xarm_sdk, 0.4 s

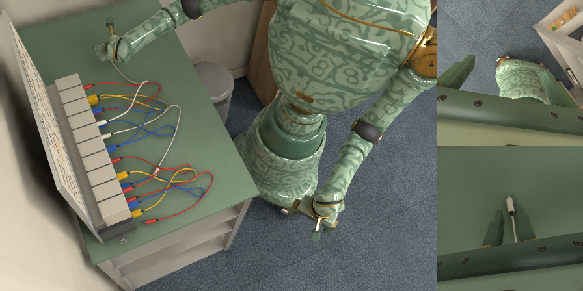R 274 -687 893, -33 -63 -70, -88 47 -1, 22. L 431 198 789, 0 0 -100, 0 -100 0, 110. Base. Camera 934 40 2041, -42 -16 -89, -50 87 8
right.set_servo_cartesian([273.8, -687.4, 892.6, -179.5, -45.4, -118.3])
right.set_gripper_position(167)
left.set_servo_cartesian([431.1, 197.6, 789.3, -180.0, 0.1, 0.0])
left.set_gripper_position(850)
base.move(0.0, 0.0, 0.0)

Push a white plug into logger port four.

right.set_servo_cartesian([268.1, -699.9, 876.0, -179.6, -45.4, -117.7])
left.set_servo_cartesian([431.2, 197.7, 789.2, -180.0, 0.1, 0.0])
base.move(0.1, -0.1, 0.0)
